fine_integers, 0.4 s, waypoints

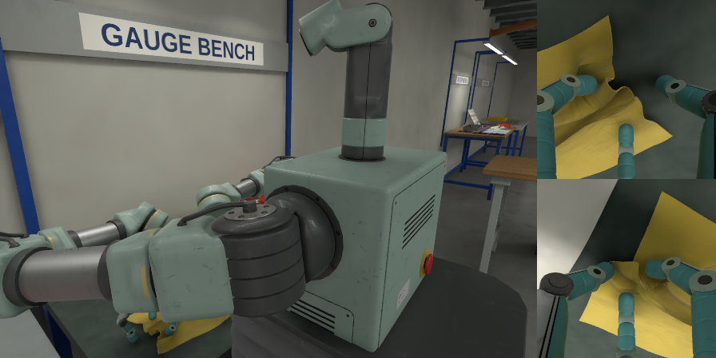R 401 -39 876, 0 -6 -100, 3 100 -6, 35, tips 0 -23 148, 27 15 146, -20 12 146. L 410 161 876, 0 5 -100, 3 100 5, 66, tips 0 41 147, 36 -21 146, -34 -20 147. Base. Camera -167 452 1372, 62 -74 -26, -77 -64 0
40119,-3946,87557,-534,-31398,883,3514,0,-2291,14821,2655,1474,14584,-2037,1158,14642,40999,16147,87640,551,31364,792,6567,0,4120,14674,3576,-2051,14645,-3445,-2047,14662,0,0,0

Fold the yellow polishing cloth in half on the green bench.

39986,-4344,87298,-523,-31380,906,14210,0,-7684,14625,7777,4466,14196,-8006,4567,14053,40967,16295,87371,576,31384,827,14210,0,7449,14602,9065,-5230,13258,-8182,-4758,13838,-3,-6,-4
